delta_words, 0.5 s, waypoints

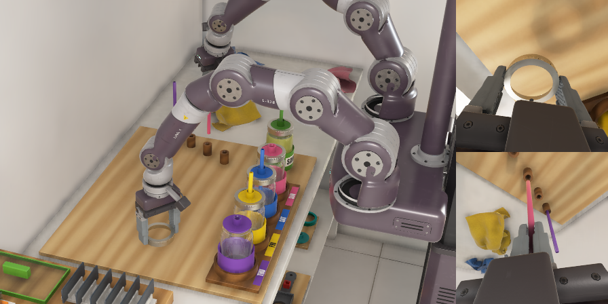R -30 966 1881, -14 96 23, -86 0 -51, 9. L -140 1130 1427, -1 100 1, 83 1 55, 72. Base. Camera 1211, 1 53 85, 100 -2 0

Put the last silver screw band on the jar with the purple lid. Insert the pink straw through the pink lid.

R right 95 up 102 near 108 ccw 1 close 2 L right 94 up 99 near 29 tipaway 0 close 12 B500500500
